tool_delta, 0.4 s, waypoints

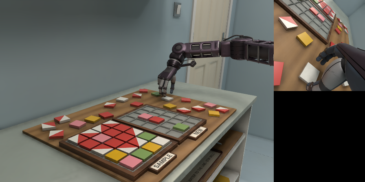R 149 314 1097, 0 100 0, -65 0 -76, 50, tips 12 8 105, 20 71 105, 5 71 106, -8 34 56, -18 33 50. Base. Camera 360, 1 27 96, 100 -4 0

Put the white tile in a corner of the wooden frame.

R500502511500500500498t500502500i500498500m500497500r500500500l500500500
